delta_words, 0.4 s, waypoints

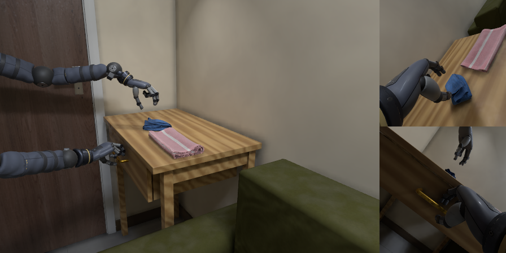R -316 442 1022, 51 71 49, 50 -71 50, 36, tips 15 21 124, 24 72 125, 6 72 125, -10 40 66, -21 39 59. L -194 226 1152, 30 95 -4, -94 31 13, 54, tips 15 -13 125, 24 -81 125, 6 -82 125, -10 -40 66, -21 -39 60. Base. Camera 1144, 0 28 96, 100 0 0

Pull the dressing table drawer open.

R down 1 tipaway 0 close 9t500504500i500496500m500495500r500500500l500500499 L down 1 tipaway 0 close 1t500500500i500500500m500500500l501500499 B500500500
